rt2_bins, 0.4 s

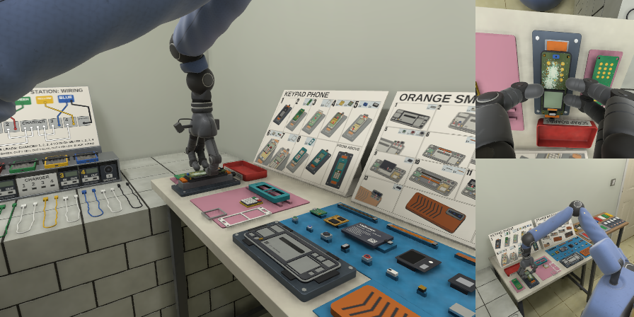R 690 40 45, 0 2 -100, 17 98 2, 34, tips 0 -30 158, 15 27 160, -15 27 160. Base. Camera 209 -685 303, 62 74 -25, 76 -65 -3

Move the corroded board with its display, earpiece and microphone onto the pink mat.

0 127 125 138 128 128 128 204 128 128 128 128 128 128 128 128 128 128 128 128
